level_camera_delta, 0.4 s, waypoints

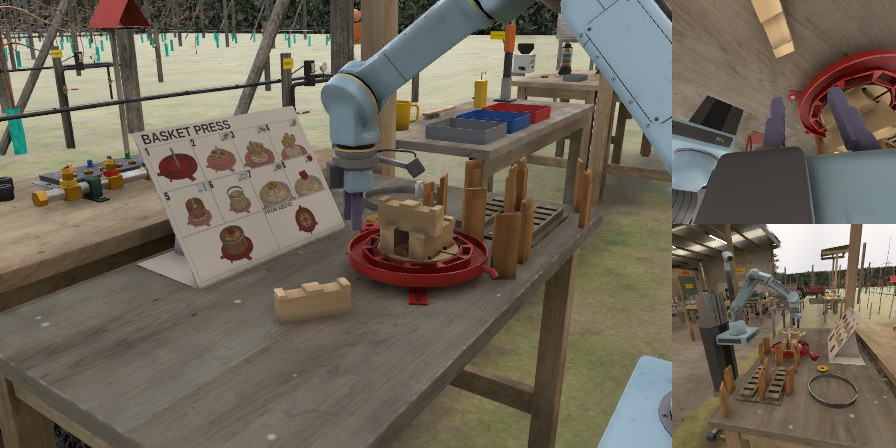R 28 303 896, 0 100 0, -20 0 98, 44. Base. Camera 1256, 0 32 95, 100 1 0

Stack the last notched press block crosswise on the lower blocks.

R476567482499483501500
